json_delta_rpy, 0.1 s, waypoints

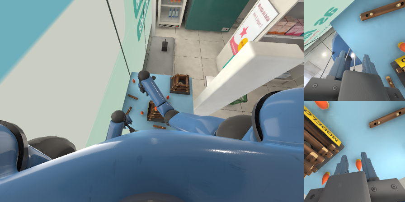R 508 -3 114, 0 0 -100, 70 72 0, 33. L 265 161 84, 0 1 -100, 50 -86 0, 42. Base. Camera 91 -9 860, 41 -4 -91, -11 -99 0

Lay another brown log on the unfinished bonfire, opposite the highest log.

{"right": {"position": {"x": 0.6, "y": -0.1, "z": 0.6}, "rotation": {"roll": 0.0, "pitch": -0.1, "yaw": -0.9}}, "left": {"position": {"x": -0.1, "y": 0.5, "z": -0.7}, "rotation": {"roll": -0.1, "pitch": 0.0, "yaw": 0.0}}, "base": {"forward": -0.9, "left": 0.9, "turn_left": 5.1}}
